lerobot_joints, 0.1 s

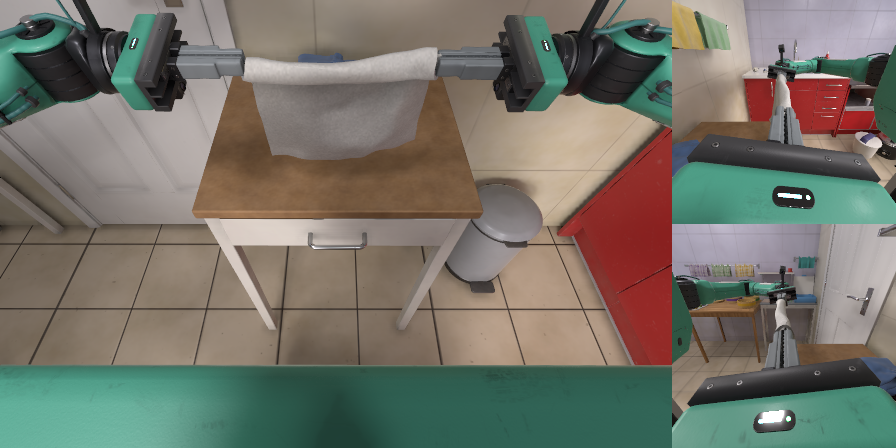R joints 84 66 -83 116 -4 41 83, 509 -134 1066, 1 100 0, 98 -1 18, 3. L joints 84 65 -83 117 -4 40 84, 504 122 1070, -1 -100 0, -98 1 -18, 2. Torso joints 510. Base. Head 0 56. Camera 125 0 1288, 56 0 -83, 0 -100 0
{"right_j1.pos": 83.7, "right_j2.pos": 66.3, "right_j3.pos": -82.7, "right_j4.pos": 115.7, "right_j5.pos": -4.4, "right_j6.pos": 40.6, "right_j7.pos": 83.3, "right_grip.pos": 2, "left_j1.pos": 84.3, "left_j2.pos": 65.3, "left_j3.pos": -82.8, "left_j4.pos": 116.5, "left_j5.pos": -4.5, "left_j6.pos": 39.7, "left_j7.pos": 84.0, "left_grip.pos": 2, "t1.pos": 509.6, "forward.pos": 0.0, "left.pos": 0.0, "turn_left.pos": 0.0, "pan.pos": 0.1, "tilt.pos": 56.0}

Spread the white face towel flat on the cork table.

{"right_j1.pos": 83.6, "right_j2.pos": 66.4, "right_j3.pos": -82.7, "right_j4.pos": 115.7, "right_j5.pos": -4.4, "right_j6.pos": 40.6, "right_j7.pos": 83.2, "right_grip.pos": 0, "left_j1.pos": 84.3, "left_j2.pos": 65.3, "left_j3.pos": -82.8, "left_j4.pos": 116.5, "left_j5.pos": -4.5, "left_j6.pos": 39.7, "left_j7.pos": 83.9, "left_grip.pos": 0, "t1.pos": 509.6, "forward.pos": -0.1, "left.pos": 0.0, "turn_left.pos": 0.0, "pan.pos": 0.1, "tilt.pos": 55.9}
